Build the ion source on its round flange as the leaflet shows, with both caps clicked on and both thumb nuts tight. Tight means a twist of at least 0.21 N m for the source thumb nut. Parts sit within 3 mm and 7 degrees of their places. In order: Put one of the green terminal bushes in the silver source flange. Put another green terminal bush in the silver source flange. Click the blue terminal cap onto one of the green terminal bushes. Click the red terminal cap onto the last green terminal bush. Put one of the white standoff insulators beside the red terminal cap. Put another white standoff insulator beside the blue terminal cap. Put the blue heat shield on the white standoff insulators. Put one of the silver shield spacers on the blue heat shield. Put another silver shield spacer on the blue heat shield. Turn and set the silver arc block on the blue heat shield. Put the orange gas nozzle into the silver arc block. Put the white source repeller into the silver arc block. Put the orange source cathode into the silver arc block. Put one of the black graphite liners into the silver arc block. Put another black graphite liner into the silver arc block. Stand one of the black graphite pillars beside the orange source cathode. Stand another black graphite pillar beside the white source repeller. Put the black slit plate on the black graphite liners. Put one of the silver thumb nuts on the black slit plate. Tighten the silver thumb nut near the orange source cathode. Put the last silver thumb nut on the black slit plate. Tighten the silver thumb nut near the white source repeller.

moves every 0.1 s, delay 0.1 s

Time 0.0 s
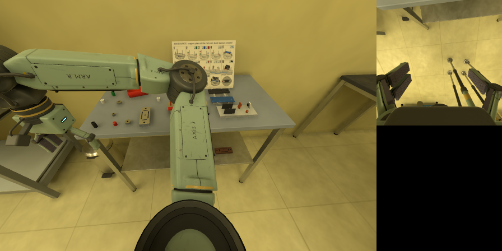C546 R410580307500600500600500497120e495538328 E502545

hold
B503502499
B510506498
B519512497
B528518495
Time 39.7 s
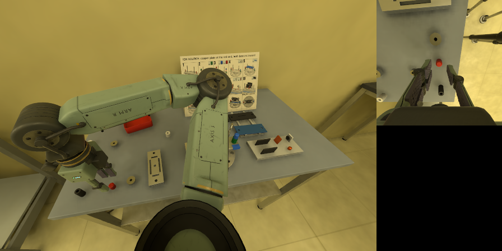C546 R431600289500600500517500401034e512544329 E502545

R500512500
R500516500
R500518500
R500515500
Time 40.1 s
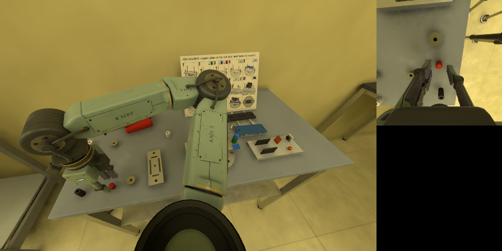C546 R431604289500600500517500401035e512545329 E502545

R500510500
R500505500
hold
hold
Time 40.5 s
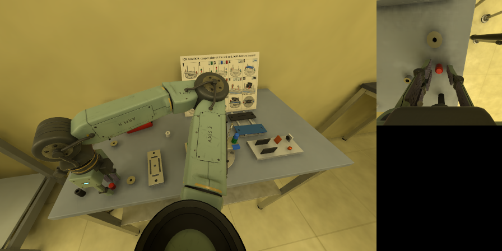C546 R431609289500600500517500401035e512547330 E502545

R500499500500500500477
hold
R500500500
hold
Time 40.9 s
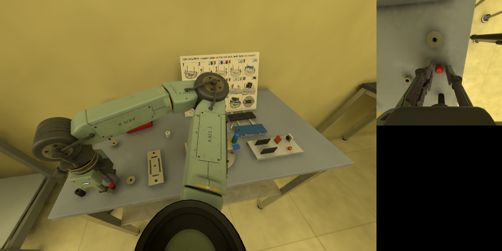C546 R431609289500600500517500401026e512547330 E502545

hold
hold
hold
hold
R502491501
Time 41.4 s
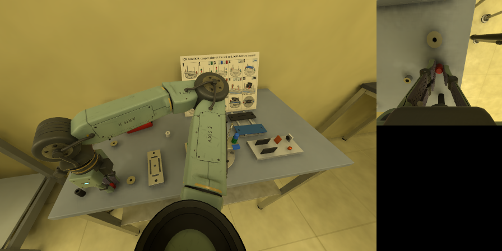C546 R431609289500600500517500401016e512547330 E502545

R507482503
R520478510
R534477517
R542480521
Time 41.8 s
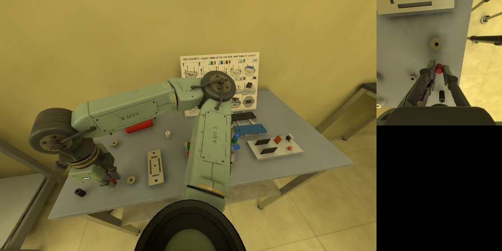C546 R435602291500600500517500401016e518546328 E502545

R546483523
R546485523
R546486522e552501469
R547485523e551497463
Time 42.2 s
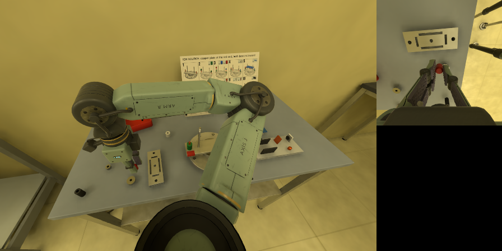C546 R454594301499600500517500401016e542550320 E502545

R547485523e546493458
R546486523e543489454
R547485523e537488453
R547485524e531488453
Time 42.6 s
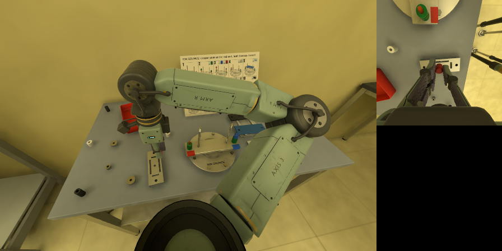C546 R475588310499600499517500401016e563548302 E502545

R545489523e524493459
R539497519e518495465
R530504515e513497474
R517507509
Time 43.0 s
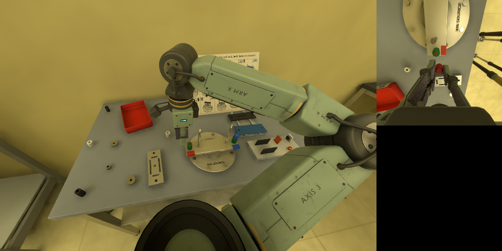C546 R494583320500600499517499401016e574545284 E502545

R505507503
hold
hold
hold
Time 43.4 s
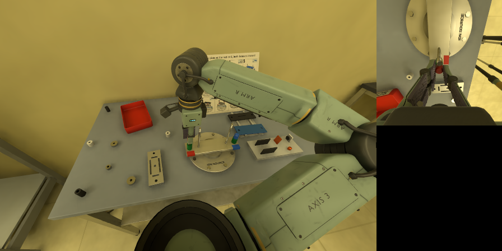C546 R498586322500600500517499401016e576546281 E502545

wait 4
R500501500
R500502500
R500504500
R500505500
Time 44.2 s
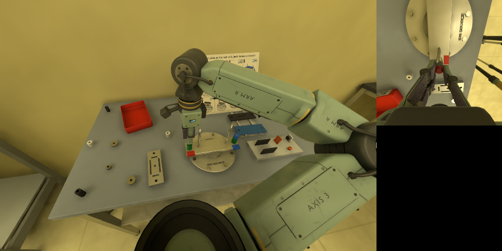C546 R498587322500600500517500401016e576546281 E502545

R500507500
R500507500
R500506500
R500504500
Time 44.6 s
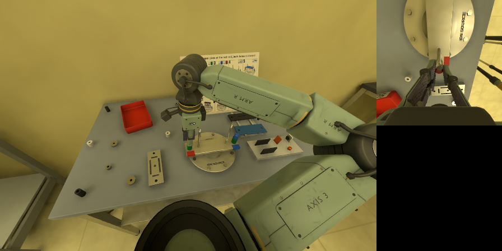C546 R498589322500600500517499401016e576547281 E502545

hold
R500501499
hold
hold
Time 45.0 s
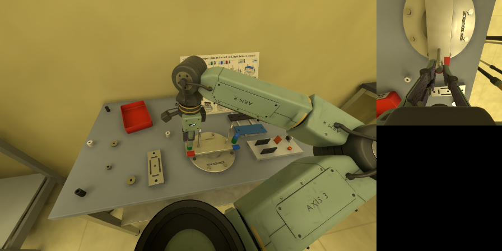C546 R498590322500600500517500401016e577548281 E502545

R500501500500500500490
R500502500
R500503500
R500504500
R500505500
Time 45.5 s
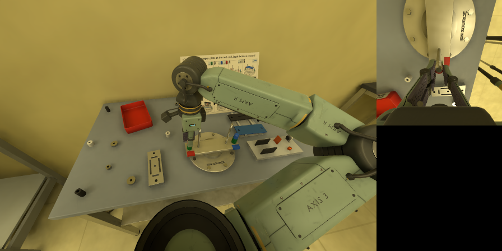C546 R498590322500600500517500401016e577548281 E502545

hold
R500505499
hold
R500503500
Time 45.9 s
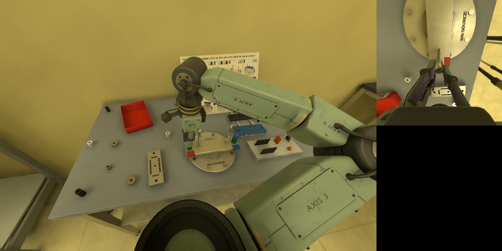C546 R498591322500600501517501401016e577548281 E502545

R500501500
R500499500
R500498500
hold
hold
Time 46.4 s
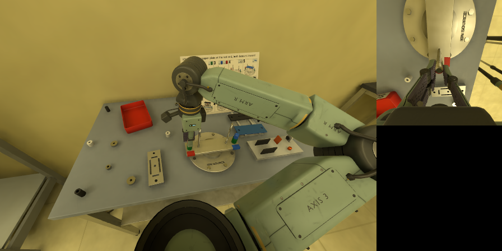C546 R499590322500600500517500401016e577548280 E502545

hold
R500499500500500500514
R500500500
hold
hold
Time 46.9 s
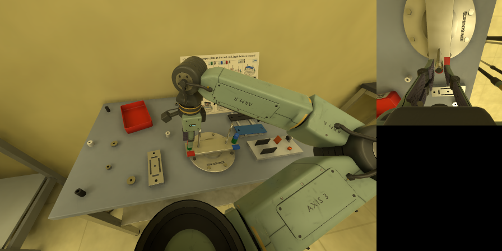C546 R499590322500600501517500401027e577548281 E502545

hold
hold
R500490499
R497480500500500500509
R482479502
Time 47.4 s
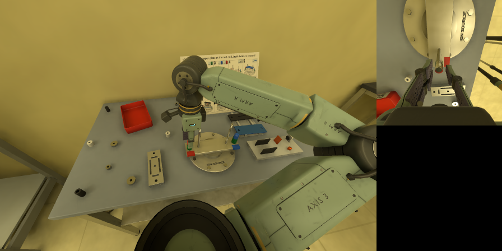C546 R499589322500600500517500401030e576547280 E502545

R466483504
R453493506
R447502506
R445507506e462492543
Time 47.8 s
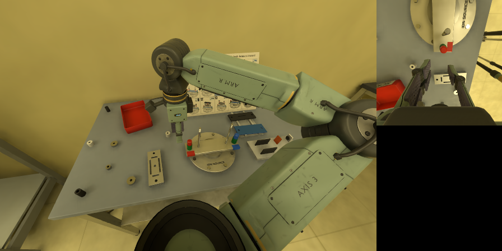C546 R486582324501600500517500401039e568539290 E502545

R446507506500500501500e460501544
R445507507e456502542
R445507507e453509542
R445508506e451509537
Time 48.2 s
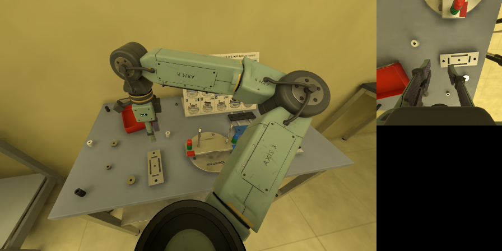C546 R462585326501600500517500401039e549536309 E502545

R445509506
R447508506
R447507507
R445507507e447514521
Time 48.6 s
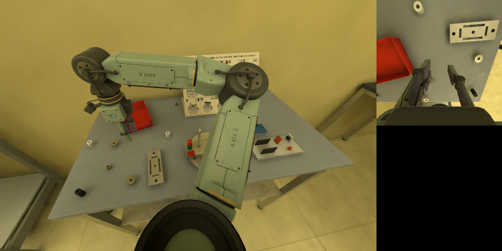C546 R438588329501600500517500401039e527537322 E502545

R446507507e447519519
R446508507
R446508506
R446509506
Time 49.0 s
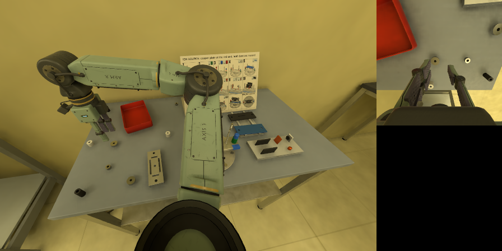C546 R414591332501600500517499401039e503542329 E502545

R449511507
R456515506
R469518505
R484515503
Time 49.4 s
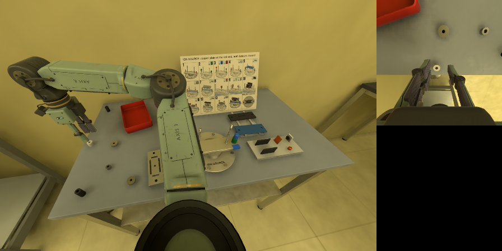C546 R392595334501600500517499401039e482545329 E502545

R495510502
R500505501
hold
hold
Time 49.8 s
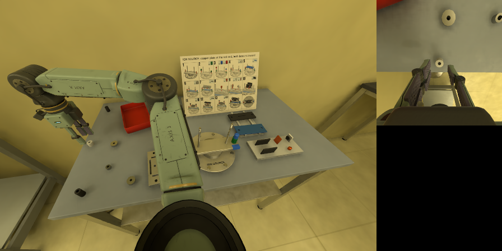C546 R388600335500600500517500401039e478547329 E502545

hold
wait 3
R500504500
R501509499
R501515499
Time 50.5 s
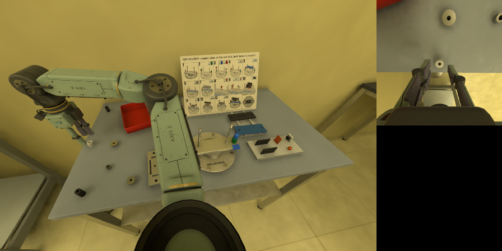C546 R388601335500600500517500401039e478548329 E502545

R501517500
R500513500
R500508500
R500504500
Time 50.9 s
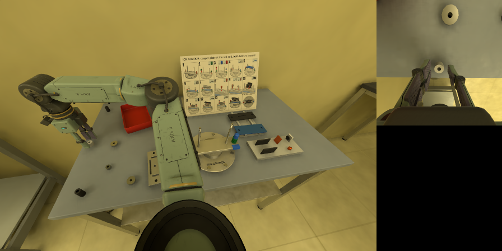C546 R388607334500600500517500401039e479550330 E502545

hold
hold
R500500500500500500477
hold
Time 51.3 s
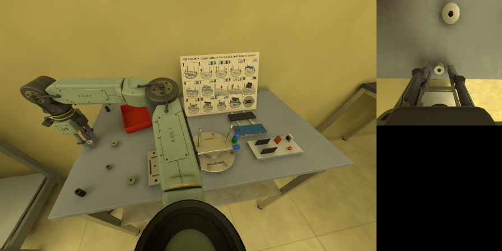C546 R388608334500600500517500401039e479551330 E502545

hold
hold
hold
hold
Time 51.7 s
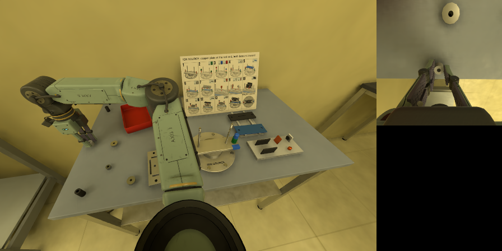C546 R388608334500600500517500401020e479551330 E502545

hold
R500500500500500500495
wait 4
R502491500
R507481499
R522475498
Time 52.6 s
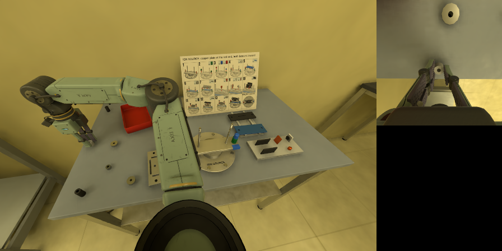C546 R389607334500600500517500401019e479550330 E502545

R538475497
R548477496
R551481495
R552483495
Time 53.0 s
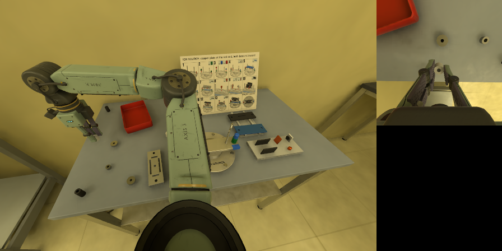C546 R403596333499600501517501401019e493544330 E502545

R552483495
R552483495
R552483495
R551483495
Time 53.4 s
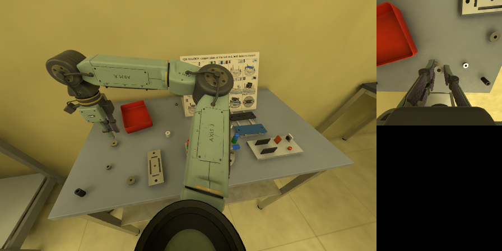C546 R425589331499600501517501401019e515540327 E502545

R552483495
R552483495
R552483496e543505480
R552483496
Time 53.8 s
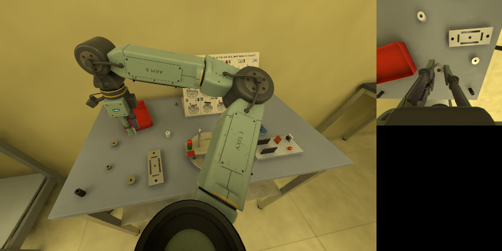C546 R448581329499600501517501401019e536540319 E502545

R552483496
R552483495e539498467
R552483495e538493461
R553483495e535495460
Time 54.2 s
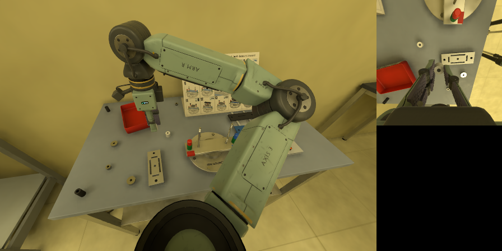C546 R470574327499600501517501401019e554541308 E502545

R551484495e532493457
R551485496e528494456
R550486496e524493454
R543494496e519494458
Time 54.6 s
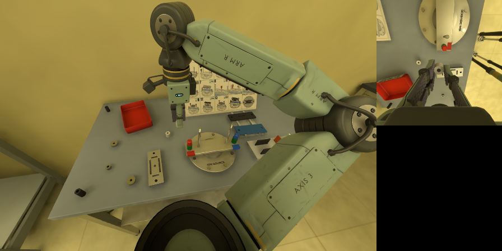C546 R493567325500600500517501401019e569539289 E502545

R534502497e514494463
R519506498e508496476
R507506499
R501504500
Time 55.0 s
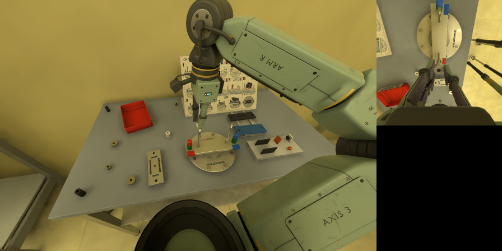C546 R507566323500600500517500401019e575537273 E502545

hold
hold
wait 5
R500502500501500501500
R500504500
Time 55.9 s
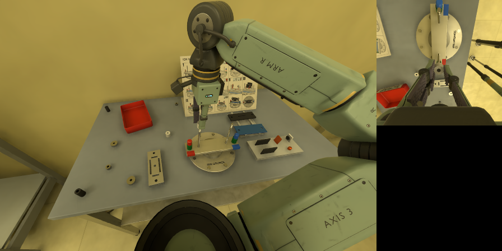C546 R508567323500600500517500401019e576538273 E502545

R500506500
R500508500
R500509500
R500508500
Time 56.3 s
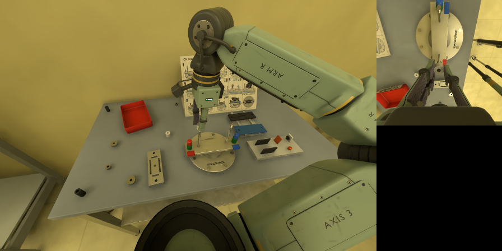C546 R508570323499600501517501401019e577539273 E502545

R500507500
R500505500
R500504500
R500503500
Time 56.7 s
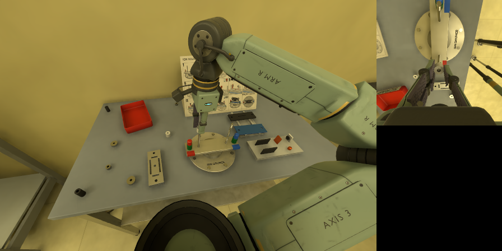C546 R508573323499600501517501401019e577541273 E502545

hold
hold
hold
R500509500
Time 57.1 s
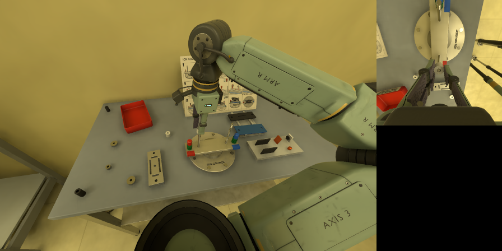C546 R508574323499600501517501401019e578541273 E502545

R500519500
R500530500
R500536500
R500532500
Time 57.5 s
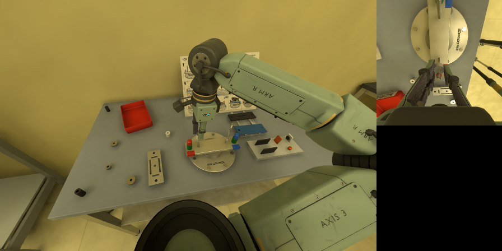C546 R508584323499600501517501401019e579545273 E502545

R500524500
R500516500
R500512500
R500510500
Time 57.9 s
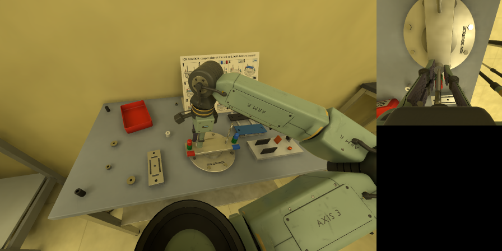C546 R507594324499600501517501401019e581551273 E502545

R500508500
R500504500
hold
hold
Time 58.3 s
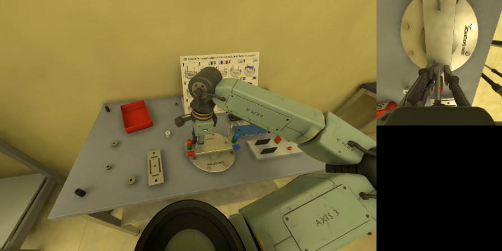C546 R508597324499600501517501401019e581553273 E502545

R500500500500500500512
hold
hold
hold
hold
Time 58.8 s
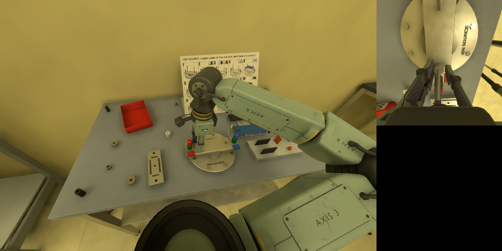C546 R508597323499600501517501401031e581553273 E502545

hold
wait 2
R500491500
R500480500500500500507
R499466500
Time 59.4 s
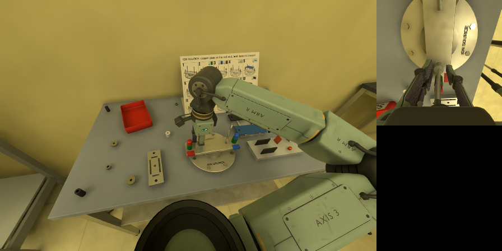C546 R508595323499600501517501401032e581552273 E502545

R498455501
R497449503
R495450504e487471505
R490455507
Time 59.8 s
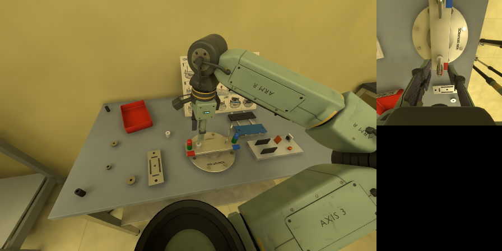C546 R507577324499600501517501401039e578543274 E502545

R484465511
R475489518
R468514524
R466530525
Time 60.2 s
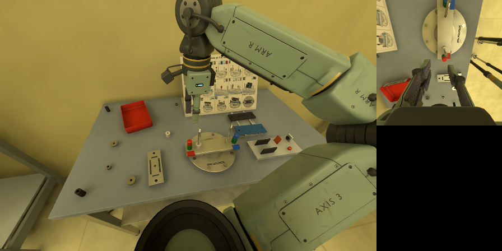C546 R500563329499600501517501401039e570533280 E502545

R468536523500500500500
R470539522500500500500
R470540522
R471540520e483523535
